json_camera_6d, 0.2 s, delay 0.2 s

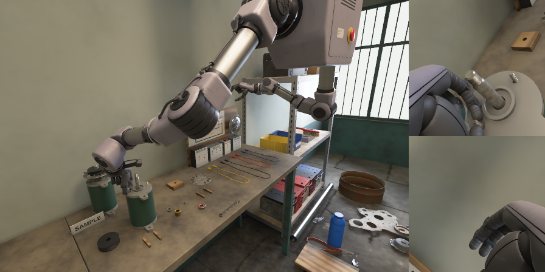R 187 -251 1249, -64 55 53, -62 -78 8, 36, tips 15 22 124, 23 73 126, 5 73 125, -11 40 66, -27 38 59. L -291 213 753, 5 96 28, 25 26 -93, 0, tips 15 -36 109, 22 -55 110, 5 -45 65, -12 -42 57, -28 -40 52. Base. Camera 556, -6 -96 -29
{"right": {"position": [0.187, -0.251, 1.249], "rotation": [-0.462, 0.280, -0.841, -0.616, -0.784, 0.078], "gripper": 0.036, "thumb": [0.015, 0.022, 0.124], "index": [0.023, 0.073, 0.126], "middle": [0.005, 0.073, 0.125], "ring": [-0.011, 0.040, 0.066], "little": [-0.027, 0.038, 0.059]}, "left": {"position": [-0.291, 0.213, 0.753], "rotation": [0.966, -0.120, 0.229, 0.253, 0.256, -0.933], "gripper": 0.000, "thumb": [0.015, -0.036, 0.109], "index": [0.022, -0.055, 0.110], "middle": [0.005, -0.045, 0.065], "ring": [-0.012, -0.042, 0.057], "little": [-0.028, -0.040, 0.052]}, "base": [0.000, 0.000, 0.000]}

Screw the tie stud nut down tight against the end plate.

{"right": {"position": [0.188, -0.251, 1.248], "rotation": [-0.459, 0.278, -0.844, -0.617, -0.783, 0.077], "gripper": 0.036, "thumb": [0.015, 0.021, 0.124], "index": [0.023, 0.073, 0.126], "middle": [0.005, 0.073, 0.125], "ring": [-0.012, 0.040, 0.065], "little": [-0.027, 0.038, 0.059]}, "left": {"position": [-0.291, 0.213, 0.754], "rotation": [0.978, -0.106, 0.181, 0.203, 0.266, -0.942], "gripper": 0.001, "thumb": [0.015, -0.034, 0.109], "index": [0.022, -0.057, 0.110], "middle": [0.005, -0.044, 0.066], "ring": [-0.012, -0.041, 0.059], "little": [-0.028, -0.039, 0.053]}, "base": [0.000, 0.000, 0.000]}
